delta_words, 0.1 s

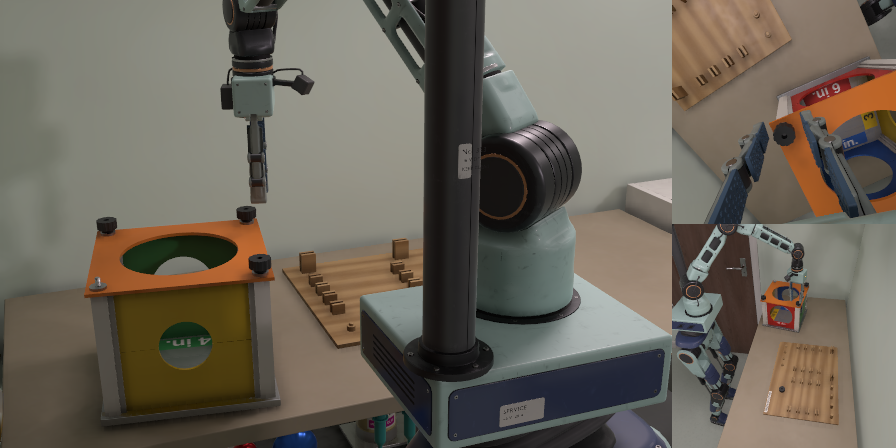R -135 420 1385, 0 100 1, 3 1 -100, 44. Base. Camera 696, -1 33 94, 100 2 0

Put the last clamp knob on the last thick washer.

R right 52 down 4 away 7 ccw 7
